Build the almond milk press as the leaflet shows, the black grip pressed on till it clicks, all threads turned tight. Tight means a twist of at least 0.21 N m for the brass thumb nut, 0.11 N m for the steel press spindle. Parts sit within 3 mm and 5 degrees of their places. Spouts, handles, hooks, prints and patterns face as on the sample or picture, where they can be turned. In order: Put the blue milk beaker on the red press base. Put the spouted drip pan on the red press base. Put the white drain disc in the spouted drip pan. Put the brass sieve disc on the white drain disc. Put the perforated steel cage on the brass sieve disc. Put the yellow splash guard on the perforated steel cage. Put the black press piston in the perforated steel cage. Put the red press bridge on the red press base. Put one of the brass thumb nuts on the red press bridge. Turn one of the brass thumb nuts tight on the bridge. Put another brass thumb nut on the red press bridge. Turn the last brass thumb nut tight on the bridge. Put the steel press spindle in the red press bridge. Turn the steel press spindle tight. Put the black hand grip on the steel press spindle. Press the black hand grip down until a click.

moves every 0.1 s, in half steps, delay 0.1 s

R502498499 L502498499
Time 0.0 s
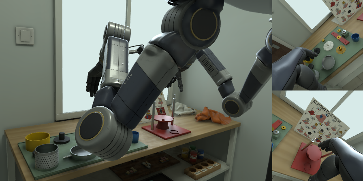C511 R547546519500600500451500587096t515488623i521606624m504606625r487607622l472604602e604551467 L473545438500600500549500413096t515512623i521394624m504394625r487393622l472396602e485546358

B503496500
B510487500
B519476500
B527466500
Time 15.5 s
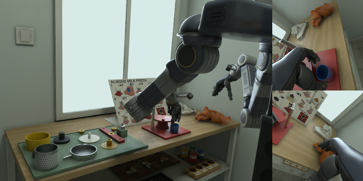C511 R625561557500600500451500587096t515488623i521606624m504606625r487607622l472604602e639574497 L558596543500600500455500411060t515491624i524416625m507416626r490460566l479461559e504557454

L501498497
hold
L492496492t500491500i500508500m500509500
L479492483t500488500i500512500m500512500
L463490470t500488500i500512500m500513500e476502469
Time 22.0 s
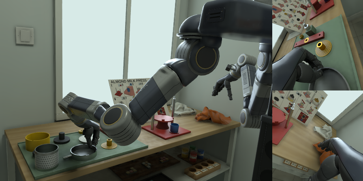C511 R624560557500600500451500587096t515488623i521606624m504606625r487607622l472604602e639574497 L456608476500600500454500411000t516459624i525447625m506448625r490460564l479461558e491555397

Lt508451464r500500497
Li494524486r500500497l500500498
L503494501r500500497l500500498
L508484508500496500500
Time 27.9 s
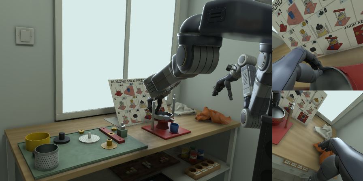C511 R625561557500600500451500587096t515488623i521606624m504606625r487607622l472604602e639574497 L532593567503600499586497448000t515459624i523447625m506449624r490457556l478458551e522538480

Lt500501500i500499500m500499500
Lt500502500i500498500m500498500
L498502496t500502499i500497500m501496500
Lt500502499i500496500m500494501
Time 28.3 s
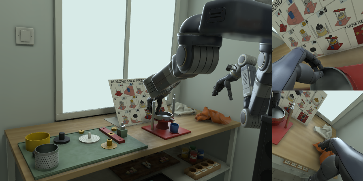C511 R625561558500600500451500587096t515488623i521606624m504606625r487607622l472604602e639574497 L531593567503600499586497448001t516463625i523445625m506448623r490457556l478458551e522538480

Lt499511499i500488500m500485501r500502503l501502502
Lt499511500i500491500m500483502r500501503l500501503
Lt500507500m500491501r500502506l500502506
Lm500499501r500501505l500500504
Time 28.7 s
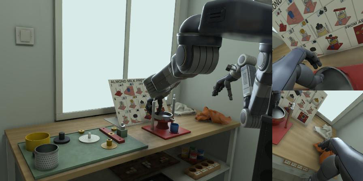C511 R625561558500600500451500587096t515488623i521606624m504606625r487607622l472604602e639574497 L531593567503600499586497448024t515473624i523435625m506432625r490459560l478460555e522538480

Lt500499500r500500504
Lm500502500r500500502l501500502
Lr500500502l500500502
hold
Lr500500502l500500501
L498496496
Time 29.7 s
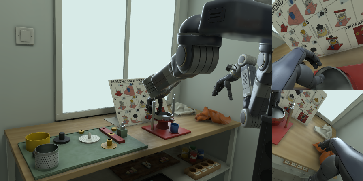C511 R625561558500600500451500587096t515488623i521606624m504606625r487607622l472604602e639574497 L532591566503600499586497448022t515472624i523435625m506435625r490459566l479461559e522538480

L546470476
L556478473
L552486475
L530494485500500500500
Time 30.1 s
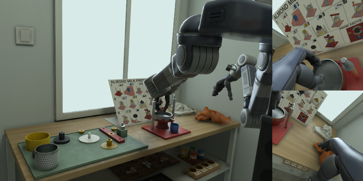C511 R625561557500600500451500587096t515488623i521606624m504606625r487607622l472604602e640574497 L542586562503600499586497448022t515472624i523435625m506435625r490459566l479461559e523538480

L508498492
hold
hold
L501498497i500500501
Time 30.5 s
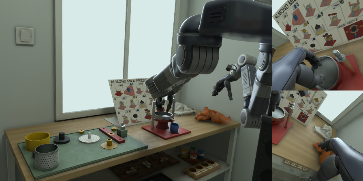C511 R625561558500600500451500587096t515488623i521606624m504606625r487607622l472604602e639574497 L544585561503600499586497448022t515472624i523435625m506435625r490459566l479461559e524539480

Lt500504501i500494502m500503498
Lt499516503i498481503m499515486
Lt500530501i495469500m499523467
Lt501534498i494468497m500517460
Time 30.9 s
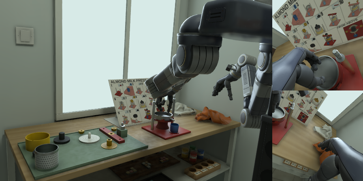C511 R625561558500600500451500587096t515488623i521606624m504606625r487607622l472604602e640574497 L545585561503600499586497448040t514488627i521415628m505451608r490459566l479461559e524539480

Lt501524497i494479496m501506469
Lt500512497m501500485
hold
Lm500499496
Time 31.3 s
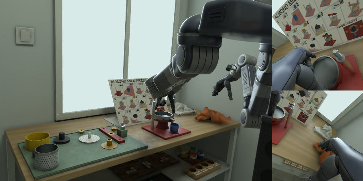C511 R625561557500600500451500587096t515488623i521606624m504606625r487607622l472604602e639574497 L545585561503600499586497448070t515511623i515396624m506457578r490459566l479461559e524539480

Lt500501500
hold
hold
hold
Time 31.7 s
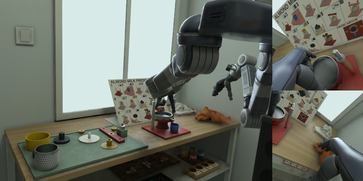C511 R625561558500600500451500587096t515488623i521606624m504606625r487607622l472604602e639574497 L545585561503600499586497448071t515512623i515396624m506456574r490459566l479461559e524539480

L493478494t500494501i500507501
L487456490500502500500t500488501i500512501
L476438484500504500500t500487501i500511500e467480499
L466426478500506500500t500487500i500507499e456476495
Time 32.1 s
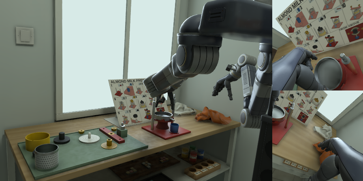C511 R625561558500600500451500587096t515488623i521606624m504606625r487607622l472604602e640574497 L542577559503600499585497447054t515501624i515409626m506456574r490459566l479461559e520537480

L452420471500506500500t500488500i500509499e449480487
L444422466500508500500t500487500i500512500e443484479
L432440460500510500500t500488500i500512500e436492469
L425458454501510502500t500489500i500512500e433500457
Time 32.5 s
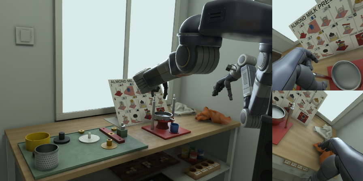C511 R625561557500600500451500587096t515488623i521606624m504606625r487607622l472604602e639574497 L530561552503600499581497442032t515486624i515421625m506456574r490459566l479461559e507533475

L419486450501510502500t500491500i500507500
L417508449500510500500t500493500i500505500
L416528447500510500500t500498500i499504500
L416540447500512500500t500501500i499501500e450536415
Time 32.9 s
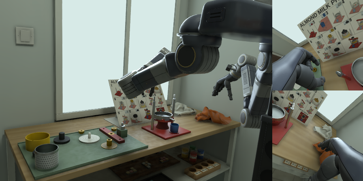C511 R625561557500600500451500587096t515488623i521606624m504606625r487607622l472604602e640574497 L512562541502600500577498436019t515477624i515429626m506456574r490459566l479461559e494539461

L414546448500512500500t501491498i501511498m500500499r500500499e457534412
L414544448501510502500t500498500i500501500m501500500r500501500e467534410
L416544447501510502500t500491498i501509498m500500499r500500499e477532412
L416544447500512500500t499503501i499496501m500500501r500500501e484530413
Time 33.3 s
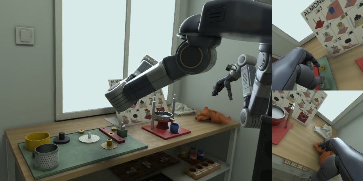C511 R625561557500600500451500587096t515488623i521606624m504606625r487607622l472604602e639574497 L493572530501600500571499429012t515472624i516434625m507457574r490460566l479461559e486547440

L414542448500512500500e491526414
L414542448501510502500e498522420
L414542448501510502500e500518426
L414542448500512500500e503514431
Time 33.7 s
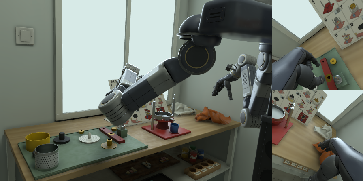C511 R625561557500600500451500587096t515488623i521606624m504606625r487607622l472604602e640574497 L473582518501600500564499423016t514475625i515431626m506456575r490460567l479461559e485552422

L413540446500512500500r500500499e504508439
L416540447501510502500e505506447
L425540454501508502500e507504460
L437540460501508502500e505502472
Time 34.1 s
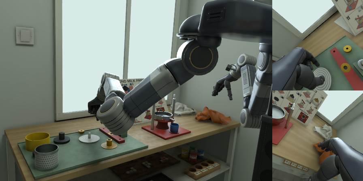C511 R625560557500600500451500587096t515488623i521606624m504606625r487607622l472604602e640574497 L455591507500600500558500418017t514476625i515431626m506456575r490460566l479461559e487553410

L454536470501506502500
L471530480500504500500
L487516490500502500500
hold
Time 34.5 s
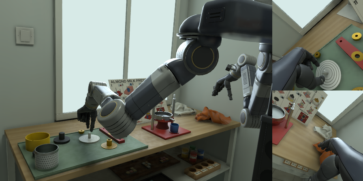C511 R625560557500600500451500587096t515488623i521606624m504606625r487607622l472604602e639574497 L447598503500600500555500416017t514476625i515431626m506456575r490460566l479461559e488554407

hold
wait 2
L504498500
hold
L503500501
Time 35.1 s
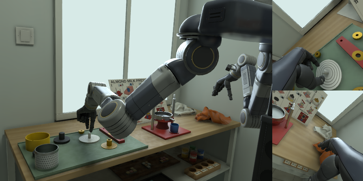C511 R625560557500600500451500587096t515488623i521606624m504606625r487607622l472604602e639574497 L448598503500600500555500417017t514476625i515431626m506456575r490460566l479461559e488554407

hold
L502498499
hold
L501504497
L501516497
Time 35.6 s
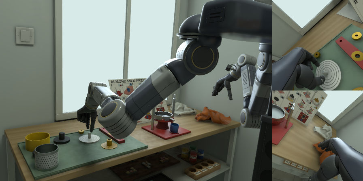C511 R625560557500600500451500587096t515488623i521606624m504606625r487607622l472604602e639574497 L448598503500600500555500416017t514476625i515431626m506456575r490460566l479461559e488554407

L502526499
L502530499
L502528499
L501520497
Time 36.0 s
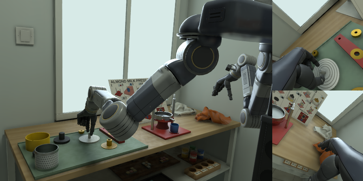C511 R625560557500600500451500587096t515488623i521606624m504606625r487607622l472604602e639574497 L448604503500600500555500416017t514476625i515431626m506456575r490460566l479461559e490557408

L502510499
hold
hold
hold
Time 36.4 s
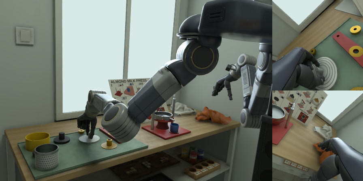C511 R625560557500600500451500587096t515488623i521606624m504606625r487607622l472604602e639574497 L448606503500600500555500416017t514476625i515431626m506456575r490460566l479461559e490557408

Lt500494500i500506500
hold
Lt500494500i500507500
Lt501495500i501507500
Lt501495500i501507500
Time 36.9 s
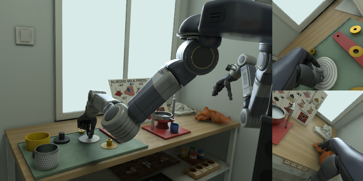C511 R625560557500600500451500587096t515488623i521606624m504606625r487607622l472604602e639574497 L448606503500600500555500416006t515469625i515439626m506457575r490460566l479461559e490557408

Lt500495500i501507500
Lt500499499i500503499
Lt500495498i501506497m500500499
Lt501490497i502510496m500500497r500500497l500499498
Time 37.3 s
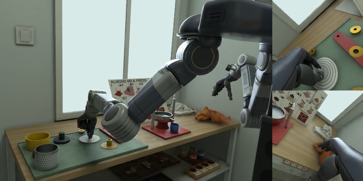C511 R625560557500600500451500587096t515488623i521606624m504606625r487607622l472604602e639574497 L448606503500600500555500416003t515467624i516443626m506456574r490460566l479461559e490557408

Lt501487496i502512496
L505492502m500500497r500500497l501500497
L513480505m500500497r500500497l501500498
L526464515m500500497l500500498
